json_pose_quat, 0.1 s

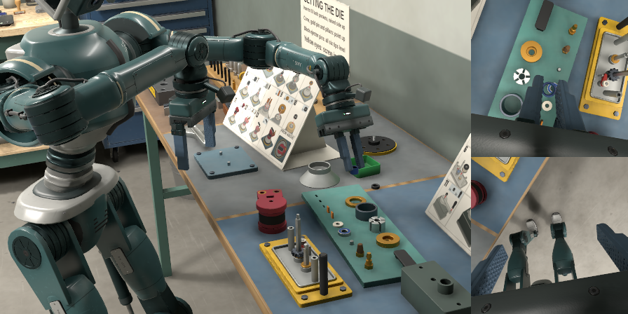R 392 -139 263, 0 0 -100, 0 -100 0, 110. L 651 78 174, 34 -36 -87, -73 -68 0, 17. Base. Camera 1048 -1364 832, -39 83 -39, 91 40 -6
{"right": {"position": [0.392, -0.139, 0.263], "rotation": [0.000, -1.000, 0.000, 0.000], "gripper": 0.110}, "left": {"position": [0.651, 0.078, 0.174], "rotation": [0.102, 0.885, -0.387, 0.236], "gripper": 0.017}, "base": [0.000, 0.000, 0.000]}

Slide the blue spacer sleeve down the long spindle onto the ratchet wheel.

{"left": {"position": [0.631, 0.026, 0.173], "rotation": [0.114, 0.864, -0.433, 0.231], "gripper": 0.000}}
